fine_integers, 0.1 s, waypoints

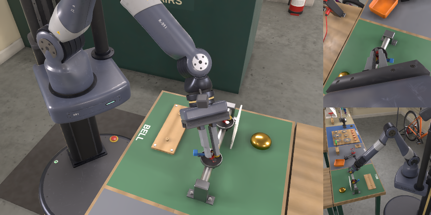R 581 225 938, 63 -12 -77, -20 -98 -1, 12. Base. Camera 951 -97 1537, -65 33 -68, 47 88 -3
58113,22531,93769,28865,-2937,10392,1170,0,0,0

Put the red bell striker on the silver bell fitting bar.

58121,22496,93833,28904,-2844,10427,0,-4,-6,1
